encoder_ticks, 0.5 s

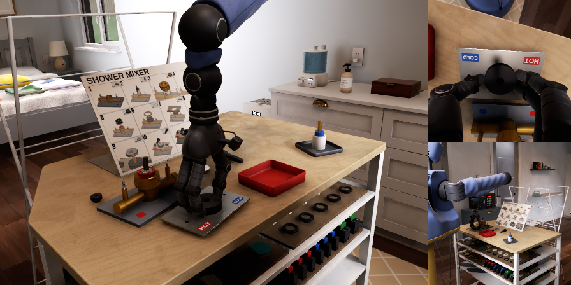R joints 98 10 -114 105 -66 3 97, 635 89 34, 1 1 -100, 7 100 1, 59, tips 0 -41 177, 15 40 178, -15 40 178. Torso joints 742. Camera 233 694 420, 50 -80 -33, -85 -52 -4
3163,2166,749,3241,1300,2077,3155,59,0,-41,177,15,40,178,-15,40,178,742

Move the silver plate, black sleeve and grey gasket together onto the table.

3178,2173,762,3251,1289,2090,3159,72,0,-47,177,15,46,178,-15,46,178,742
